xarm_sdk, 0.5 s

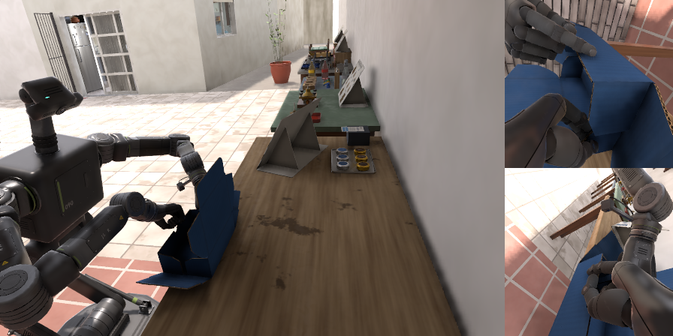R 447 -7 58, 35 8 -93, 4 99 10, 0, tips 33 78 94, 30 110 121, 6 40 64, -10 37 58, -22 37 55. L 553 108 52, 69 -3 -72, 3 100 -1, 0, tips 13 -40 124, 24 -51 126, 5 -51 123, -10 -43 56, -22 -42 51. Base. Camera 910 -783 664, -22 88 -42, 97 21 -8
right.set_servo_cartesian([447.3, -7.0, 58.3, 173.9, 20.2, 175.6])
right.set_gripper_position(0)
right.move_thumb(32.5, 77.9, 94.4)
right.move_index(30.2, 110.2, 121.4)
right.move_middle(5.7, 40.0, 64.2)
right.move_ring(-10.1, 37.4, 58.4)
right.move_little(-22.2, 37.3, 54.6)
left.set_servo_cartesian([553.2, 107.5, 51.9, -179.0, 43.9, 179.0])
left.set_gripper_position(0)
left.move_thumb(13.4, -40.0, 124.1)
left.move_index(24.4, -51.1, 125.9)
left.move_middle(5.1, -51.2, 123.0)
left.move_ring(-9.9, -42.9, 56.2)
left.move_little(-22.0, -41.6, 50.8)
base.move(0.0, 0.0, 0.0)

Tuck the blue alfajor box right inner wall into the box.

right.set_servo_cartesian([449.1, -7.0, 58.1, 173.7, 20.1, 175.0])
right.move_thumb(32.5, 78.1, 94.2)
right.move_index(25.5, 109.9, 120.9)
right.move_middle(5.6, 39.6, 64.8)
right.move_ring(-10.2, 37.4, 58.3)
right.move_little(-21.9, 37.4, 54.6)
left.set_servo_cartesian([553.1, 109.0, 34.0, -180.4, 60.3, 179.6])
left.move_thumb(21.2, -80.0, 100.9)
left.move_index(17.1, -29.2, 114.5)
left.move_middle(5.1, -36.2, 114.4)
left.move_ring(-10.1, -42.7, 56.1)
left.move_little(-21.5, -41.7, 51.1)
base.move(0.0, 0.1, 0.0)
